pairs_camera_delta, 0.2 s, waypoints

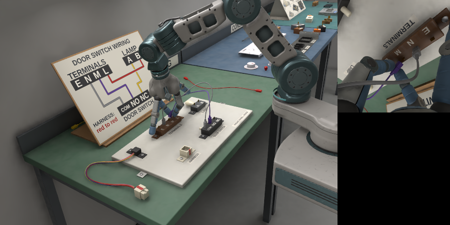R 10 -3 1156, 22 75 62, -81 -21 55, 4, tips 0 -10 158, 118 0 144, 0 13 158, -113 0 147. Base. Camera 601, -8 -88 -47

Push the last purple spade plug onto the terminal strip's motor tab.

position x=-2 y=+2 z=-3 rotation rx=-0.6 ry=-0.4 rz=+0.8 grip=-4 thumb thumb_x=+0 thumb_y=+4 thumb_z=-2 index index_x=+0 index_y=+0 index_z=+0 middle middle_x=+0 middle_y=-5 middle_z=-2 ring ring_x=+0 ring_y=+0 ring_z=+0 | base forward=+0 left=+0 turn_left=+0.0
